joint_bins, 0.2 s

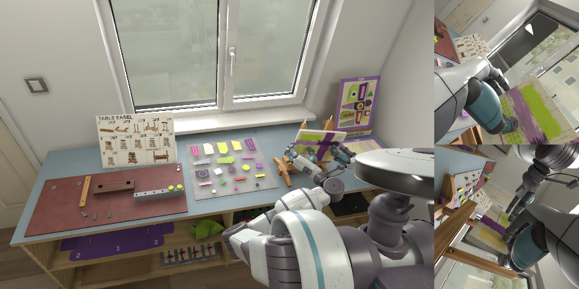R joints 115 73 -127 107 -133 -43 121, 700 -278 253, 93 37 1, -37 92 12, 30, tips 21 33 153, 30 83 155, 6 83 155. L joints 56 10 -66 109 -58 -99 151, 696 -82 278, 97 -22 -7, -22 -97 -11, 60, tips 21 -18 153, 34 -98 154, 9 -98 154. Torso joints 477. Base. Camera -179 419 1112, 74 -8 -67, -9 -100 2

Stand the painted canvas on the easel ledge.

135 122 123 112 106 118 143 31 128 127 128 128 128 128 128 128 128 122 115 133 110 114 127 146 98 128 128 128 128 128 129 128 128 128 128 128 128 128
